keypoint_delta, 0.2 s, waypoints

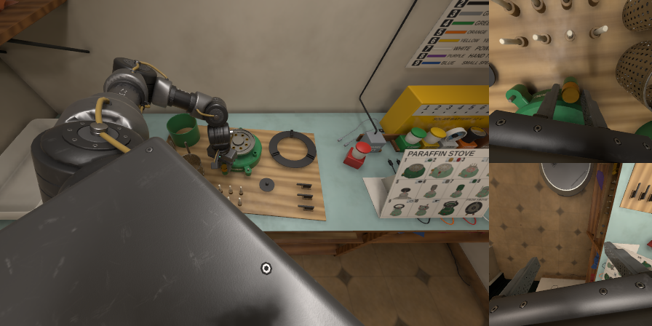R 423 336 -25, 0 100 0, -31 0 95, 110. L -87 699 459, 0 100 0, -91 0 42, 37. Base. Head 43 56. Camera 780, 0 83 56, 100 0 0

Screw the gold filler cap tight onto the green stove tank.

R501500499500501503496499502 L500500500508500486490500514 B501500500 E499500
